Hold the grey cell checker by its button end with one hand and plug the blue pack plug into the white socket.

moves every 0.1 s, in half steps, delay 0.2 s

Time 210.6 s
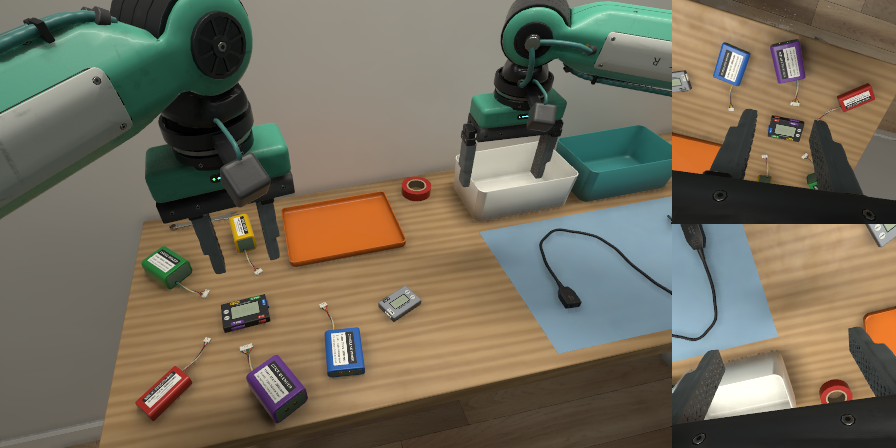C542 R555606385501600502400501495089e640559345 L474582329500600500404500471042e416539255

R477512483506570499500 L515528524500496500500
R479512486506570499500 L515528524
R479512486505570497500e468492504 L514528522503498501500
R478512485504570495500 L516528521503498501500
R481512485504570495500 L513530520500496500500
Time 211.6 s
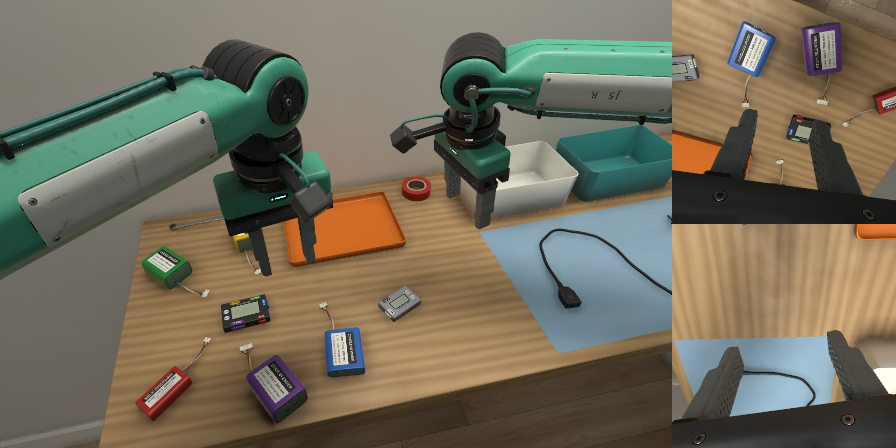C542 R542614378512599503472501596067e626558347 L481599342500600500406500467042e423543268

R482514487500570496500 L512532518502498499500
R483514486499572494500 L512532518502496499500
R484514488499570494500 L511532517
R484516488498570496500 L511534517501498502500
R484516488496570497500e476508502 L513534516501498502500
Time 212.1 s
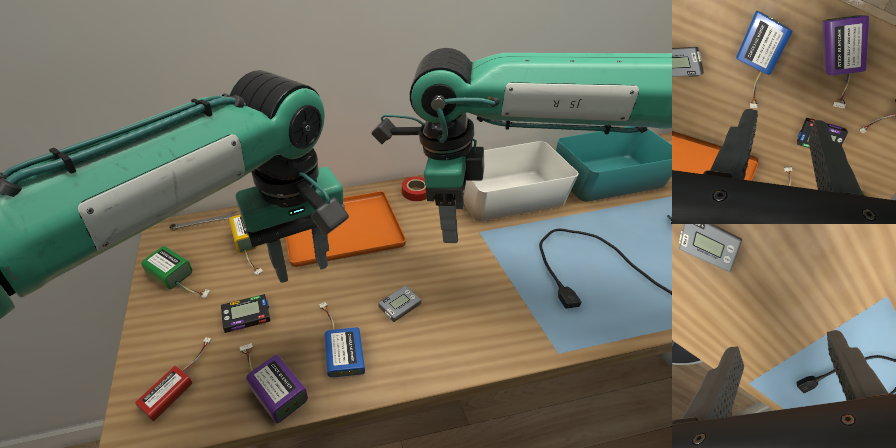C542 R537618375517598493538500593067e617559347 L484609348500600500407500464042e425547274

R485514490495570496500e478508501 L513534516500496500500
R484514488495570496500 L510534515
R484518488496570497500 L510536515500498500500e513516520
R485518490495570498500 L509536513500498500500e516512521
R487518489495570498500 L509534513
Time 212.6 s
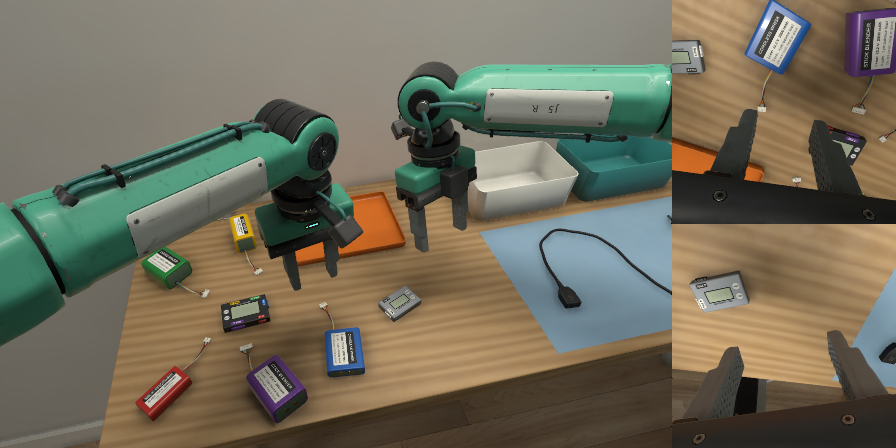C542 R533623372512597479587500550067e613562347 L487619352500600500408500461042e428551279

R486518487496570500500 L509536513500498500500
R485518490494570501500 L508538511500496500500
R485520490492570502500 L505538509
R487522489495570503500 L507538508
R487526489495572503500 L506538506503498501500
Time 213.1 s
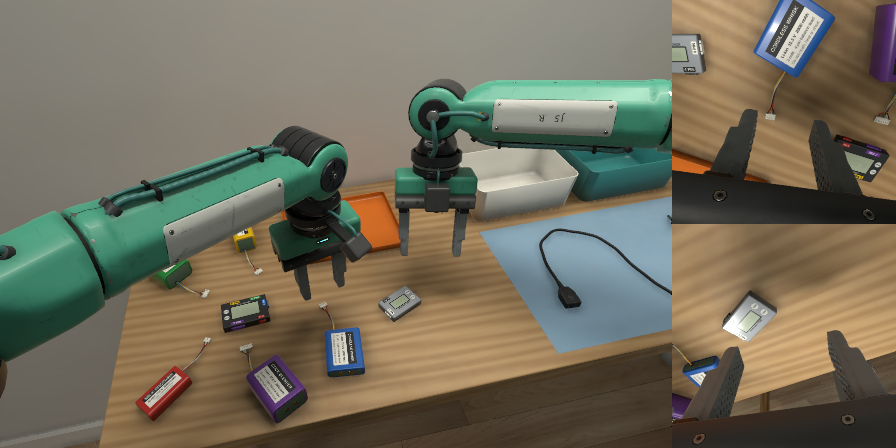C542 R528628369496596471599500486067e616566348 L489629356500600499409500459042e431556284

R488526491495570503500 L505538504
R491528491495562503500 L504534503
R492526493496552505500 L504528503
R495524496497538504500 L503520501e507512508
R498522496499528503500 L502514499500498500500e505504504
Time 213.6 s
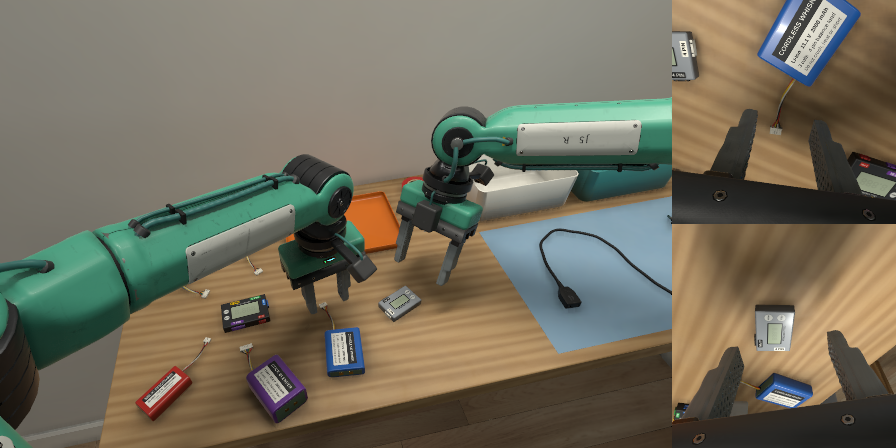C542 R525636367476594475572500430067e624569348 L490640358500600500409500458042e433562287

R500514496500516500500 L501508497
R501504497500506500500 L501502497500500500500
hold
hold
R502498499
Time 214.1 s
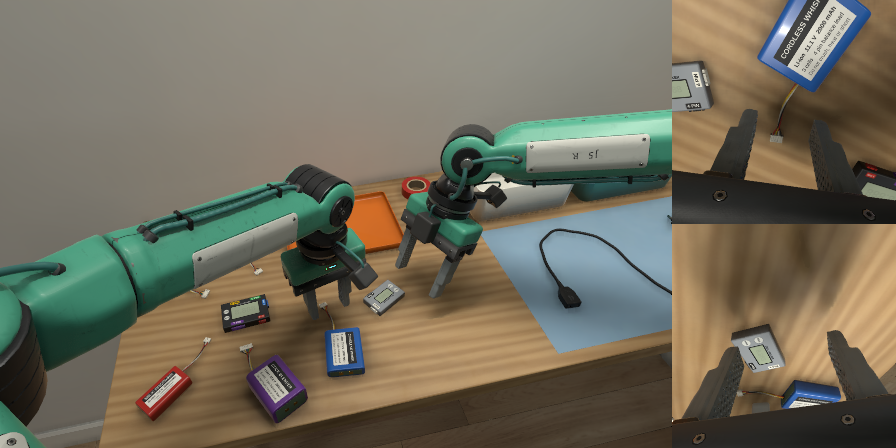C542 R524640367471593479558500419067e627570348 L490643358500600500409500458042e433563287

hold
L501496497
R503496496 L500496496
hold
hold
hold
